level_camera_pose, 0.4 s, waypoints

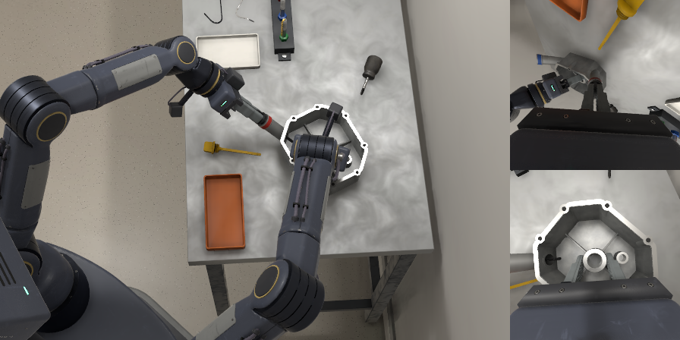R 126 1629 697, 13 91 40, 95 0 -30, 41. L -14 1560 751, 67 71 -21, -24 48 85, 4. Camera 2459, -1 93 37, 100 1 0
R532907424513591540595500470041 L496890438567571479476548585004

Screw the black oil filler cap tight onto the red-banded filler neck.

R532907424513591540595500470026 L496890438568571479540489591000
